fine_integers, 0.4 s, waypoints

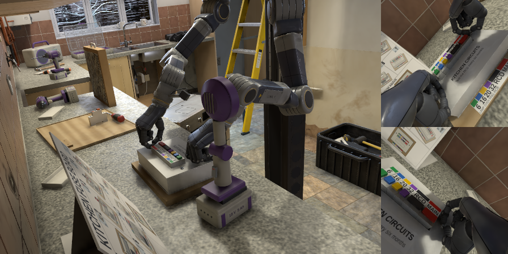R 571 126 975, 0 0 -100, 99 15 0, 0, tips 11 41 104, 24 54 108, 6 45 70, -10 41 62, -21 40 56. L 498 322 971, 0 -1 -100, -94 33 -1, 0, tips 18 -40 104, 19 -53 104, 7 -44 70, -10 -41 62, -21 -40 56. Base. Camera 868 1016 1402, -41 -83 -37, -87 48 -10
57073,12619,97509,20427,23826,44,0,1098,4099,10408,2384,5362,10762,636,4460,7009,-978,4081,6243,-2139,4027,5613,49830,32217,97070,-18210,25596,-103,0,1772,-4025,10393,1946,-5291,10433,672,-4356,6963,-993,-4132,6168,-2098,-4019,5594,0,0,0

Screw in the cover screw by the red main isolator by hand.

56908,12795,97401,20393,23873,26,0,1837,4265,10217,1960,5005,10447,636,4458,6929,-982,4081,6259,-2072,4036,5530,49722,32185,96299,-18232,25671,-9,0,1769,-3895,10576,1845,-5504,10722,665,-4364,6896,-998,-4126,6121,-2065,-4035,5551,3,-16,1
